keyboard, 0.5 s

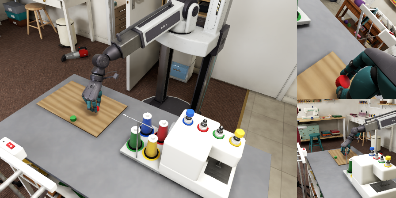R -216 722 754, 0 100 -1, -31 -1 -95, 22, tips 15 27 122, 24 64 123, 6 65 123, -8 29 64, -17 31 57. Base. Camera 798, 4 65 76, 100 -6 0

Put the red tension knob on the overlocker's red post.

> d90 r69 s45 q18 x15
